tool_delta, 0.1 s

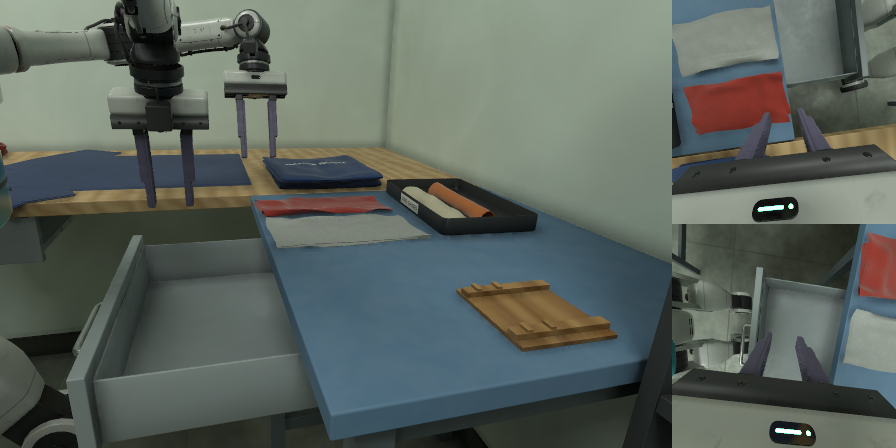R -257 184 679, -6 98 20, 96 1 26, 45. L -161 151 947, 7 97 -25, -97 0 -25, 49. Base. Camera 1087, 1 31 95, 100 -3 0

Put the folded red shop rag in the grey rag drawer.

R521530501499504500500 L497498502500500500500 B500500500
